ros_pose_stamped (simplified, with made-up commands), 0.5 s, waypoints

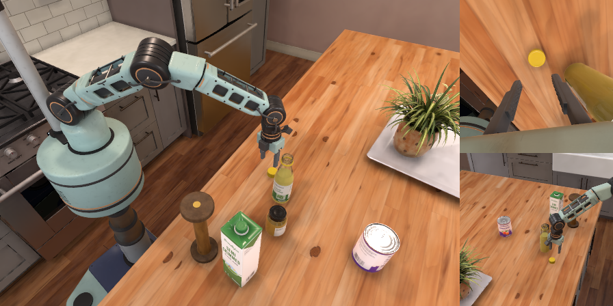R 396 -590 83, 2 -3 -100, -10 -99 2, 50. Camera -241 -965 858, 53 47 -71, 65 -76 -2
pose: {position: {x: 0.3965, y: -0.5905, z: 0.0831}, orientation: {x: 0.999, y: -0.052, z: 0.008, w: 0.012}}
gripper: {position: 0.0500}

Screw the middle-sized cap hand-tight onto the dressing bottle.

pose: {position: {x: 0.4171, y: -0.5992, z: 0.0531}, orientation: {x: 1.000, y: -0.012, z: 0.002, w: 0.005}}
